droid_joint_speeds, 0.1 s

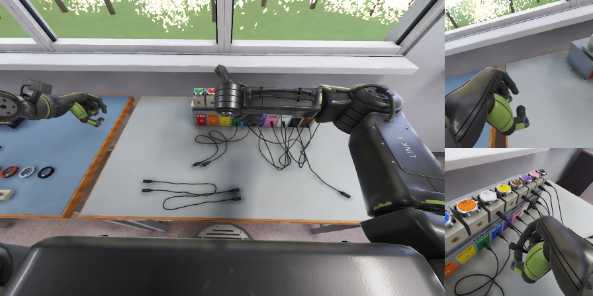R joints 86 18 -90 105 52 -114 157, 501 -66 160, 35 16 -92, 36 -93 -2, 1, tips 17 34 106, 19 56 107, 7 45 63, -10 43 56, -22 42 51. L joints 85 93 -86 107 94 -41 29, 466 419 191, 14 -40 -90, -98 -18 -7, 13, tips 17 -27 106, 17 -67 108, 7 -44 75, -10 -40 66, -21 -39 59. Torso joints 452. Base. Head 1 56. Camera 94 4 560, 56 1 -83, 2 -100 0

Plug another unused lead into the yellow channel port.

[-0.39, -0.67, -0.15, -0.97, -0.18, -0.04, 0.46, 1.00, 0.000, 0.000, 0.000, 0.000, 0.000, 0.000, 0.000, 0.000, 0.000, 0.000, 0.000, 0.000, 0.000, 0.000, 0.000, 0.00, 0.00, 0.00, 0.01, -0.01, 0.00, 0.01, 0.86, 0.000, 0.000, 0.000, 0.000, 0.000, 0.000, 0.000, 0.000, 0.000, 0.000, 0.000, 0.000, 0.000, 0.000, 0.000, 0.001, 0.000, 0.000, 0.00, 0.00, 0.00]
